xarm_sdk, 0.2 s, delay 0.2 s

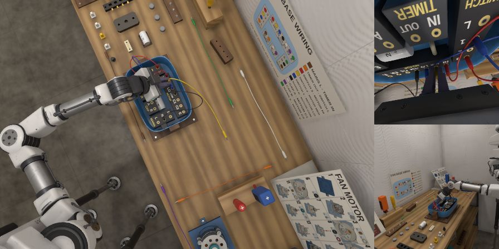R 785 99 941, 58 -33 -75, 49 87 0, 7. Base. Camera 621 -109 1943, 8 5 -100, 58 -82 0
arm.set_servo_cartesian([784.7, 99.0, 941.0, -179.9, 41.8, 150.7])
arm.set_gripper_position(57)
base.move(0.0, 0.0, 0.0)

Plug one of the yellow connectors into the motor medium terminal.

arm.set_servo_cartesian([785.0, 98.9, 924.1, -179.7, 41.3, 150.8])
arm.set_gripper_position(0)
base.move(0.1, 0.2, 0.0)
